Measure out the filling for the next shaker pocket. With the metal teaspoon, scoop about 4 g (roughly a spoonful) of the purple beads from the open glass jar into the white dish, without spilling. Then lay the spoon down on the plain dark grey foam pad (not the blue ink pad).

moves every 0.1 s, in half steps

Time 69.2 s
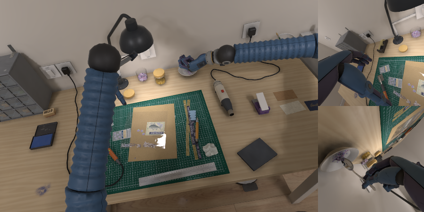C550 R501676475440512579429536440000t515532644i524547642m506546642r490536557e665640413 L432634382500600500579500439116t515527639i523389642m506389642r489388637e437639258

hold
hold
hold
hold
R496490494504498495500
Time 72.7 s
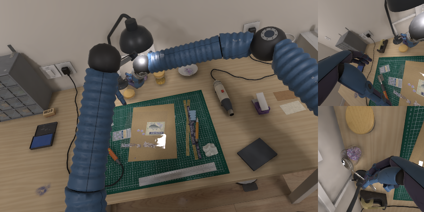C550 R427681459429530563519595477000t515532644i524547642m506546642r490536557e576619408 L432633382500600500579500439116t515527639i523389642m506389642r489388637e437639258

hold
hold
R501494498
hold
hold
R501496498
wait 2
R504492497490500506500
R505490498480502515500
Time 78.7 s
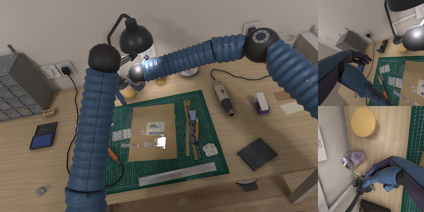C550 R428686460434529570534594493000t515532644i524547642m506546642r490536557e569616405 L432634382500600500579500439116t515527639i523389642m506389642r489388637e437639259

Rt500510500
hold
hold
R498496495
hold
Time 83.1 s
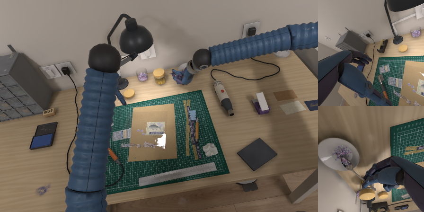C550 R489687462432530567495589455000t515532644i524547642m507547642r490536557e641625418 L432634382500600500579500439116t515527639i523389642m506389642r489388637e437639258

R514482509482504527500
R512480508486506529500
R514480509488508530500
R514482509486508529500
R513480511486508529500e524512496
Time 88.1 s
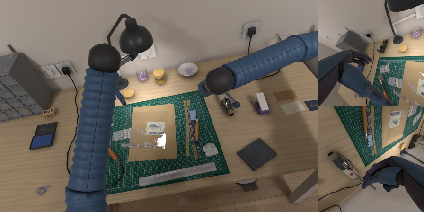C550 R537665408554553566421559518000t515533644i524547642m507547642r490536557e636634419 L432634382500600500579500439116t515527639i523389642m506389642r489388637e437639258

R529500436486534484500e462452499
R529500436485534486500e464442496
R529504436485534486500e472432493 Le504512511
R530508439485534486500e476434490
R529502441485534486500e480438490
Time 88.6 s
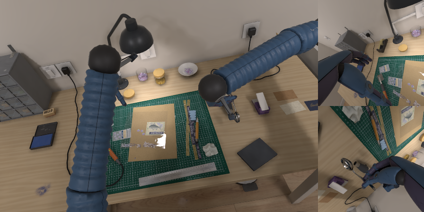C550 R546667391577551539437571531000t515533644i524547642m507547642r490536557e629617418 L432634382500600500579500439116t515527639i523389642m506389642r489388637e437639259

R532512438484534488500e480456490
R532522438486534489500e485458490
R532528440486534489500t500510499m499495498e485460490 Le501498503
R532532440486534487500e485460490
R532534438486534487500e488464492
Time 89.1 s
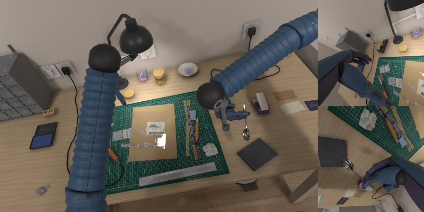C550 R554672375589545511455581538000t515532644i524547642m507546642r490536557e625605415 L432634382500600500579500439116t515527639i523389642m506389642r489388637e437638258

R534538439486534489500e490494497
R533538441486534489500e499520506
R533536445486534489500e503532508
R532532449487530489500e507530508
R525524459491522491500
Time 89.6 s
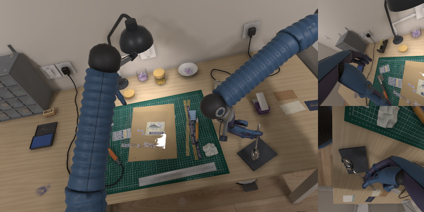C550 R564683357592532476478590537000t515532644i524547642m506546643r490536557e626607416 L432634382500600500579500439116t515527639i523389642m506389642r489388637e437638258

R514514471494514495500
R505504485496508498500
hold
hold
hold
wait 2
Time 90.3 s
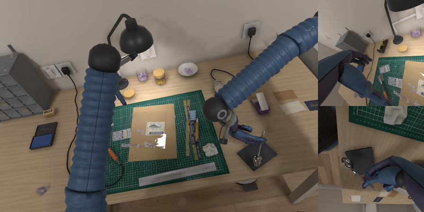C550 R566685353590529469483592536000t515532644i524547642m506546643r490536557e627609416 L432634382500600500579500439116t515527639i523389642m506389642r489388637e437639258

R503498499
hold
hold
Rm500494496
hold
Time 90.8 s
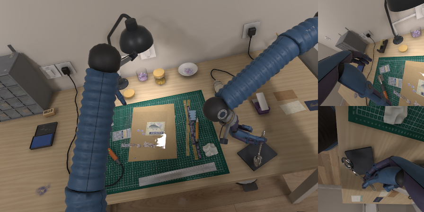C550 R566685353590529469483592536000t515532644i524547642m507546642r490536557e627609416 L432634382500600500579500439116t515527639i523389642m506389642r489388637e437639258

hold
R499506497503500499500m499495497
R500516496504500500500
R500522496504500500500
R502522496504500502500
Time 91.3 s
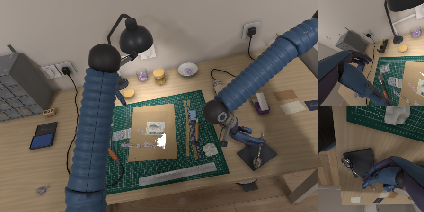C550 R566689353590530469483591538000t515532644i524547642m507546642r490536557e625611416 L432634382500600500579500439116t515527639i523389642m506389642r489388637e437639258

R502516496504496511500
R502506496503490521500
R503500499503488530500
R503498499501488534500
R503498499501486534500e556504499
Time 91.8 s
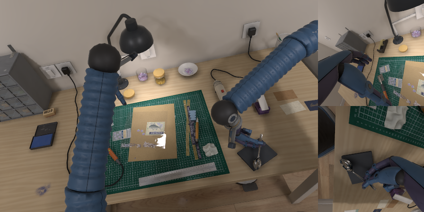C550 R566693354585548477463585538000t515532644i524546642m507547642r490536557e633613417 L432634382500600500579500439116t515527639i523389642m506389642r489388637e437638258

R503498499501486534500
R504500500499490535500
R506502501497492534500
R506504501496492536500
R504504500494492535500
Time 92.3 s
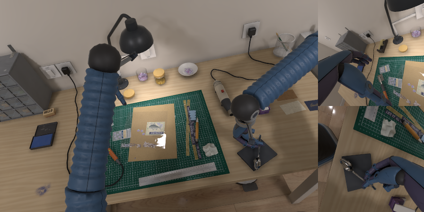C550 R566695355568572484434569531000t515532644i524546642m507547642r490536557e652618415 L432634382500600500579500439116t515527639i523389642m506389642r489388637e437638258

R504502500495494529500
R503502499497496521500
R501500498498498513500
hold
Rt502511499
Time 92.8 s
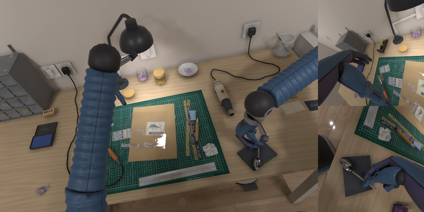C550 R566697355555582484423558527000t515532644i524546642m507547642r490536557e664623412 L432634382500600500579500439116t515527639i523389642m506389642r489388637e437639258

hold
hold
R501496498t501505500i499497499m500497499
R501494498t499500500i500499500m500499500
Rt500499500i500501500m500501500
R501494498
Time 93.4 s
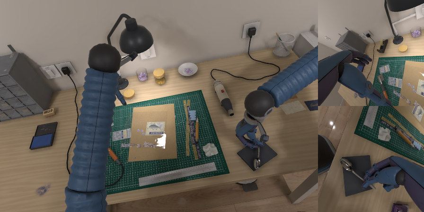C550 R566696355555582484423558527002t515531644i524547643m507548643r490536557e665623412 L432634382500600500579500439116t515527639i523389642m506389642r489388637e437639258

R501492498t500499500i500501499m500501499
R499492497t500498500i500501499m500501499
R496490498t500494500i500505499m500505499r500500501
R494484499t500490500i501511500m500510500r500498506
R488474501t500489500i499512500m500512500
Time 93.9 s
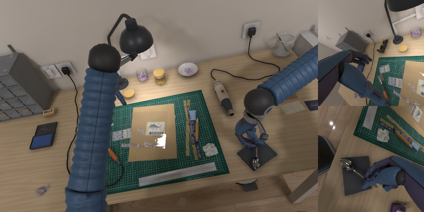C550 R565694355555582484423558527017t515524644i525557642m507556642r491535561e664623412 L432634382500600500579500439116t515527639i523389642m506389642r489388637e437639258

R484462501t500489500i499511500m500511500r501498507
R484446501t500489499i499510500m500510500r501498506e487474500
R484432501t500489499i500510500m500510500r500498506e487468498
R483420503m500508500
R485420504t499495500i500504501r500499502
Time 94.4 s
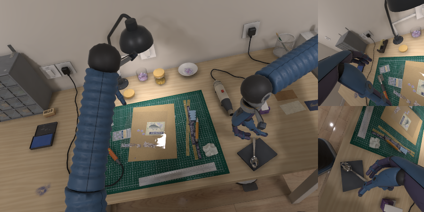C550 R561678357555582484423558527047t515511644i524572642m507572642r491532570e661616412 L432633382500600500579500439116t515527639i523389642m506389642r489388637e437638258

R488436501t500498500
R491454500
R496474498
hold
hold
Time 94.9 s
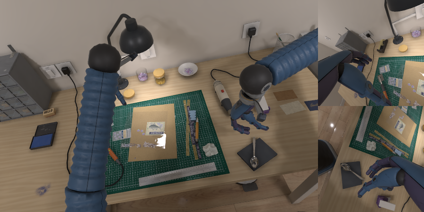C550 R559671357555582484423558527049t515509644i524573643m507573642r491531570e660613412 L432634382500600500579500439116t515527639i523389642m506389642r489388637e437639258

hold
hold
hold
hold
hold
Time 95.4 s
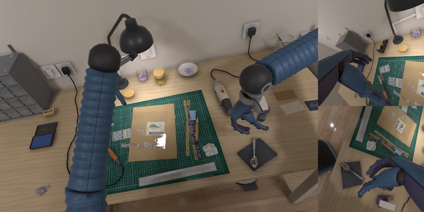C550 R559671357555582484423558527049t515509644i524573643m507573642r491531570e660613412 L432634382500600500579500439116t515527639i523389642m506389642r489388637e437639258

hold
hold
hold
hold
hold
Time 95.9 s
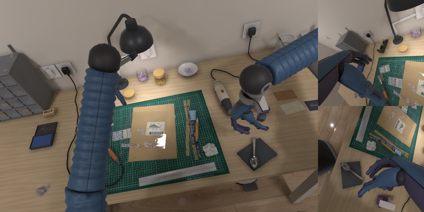C550 R559671357555582484423558527049t515509644i524573643m507573642r491531570e660613412 L432634382500600500579500439116t515527639i523389642m506389642r489388637e437639258

done
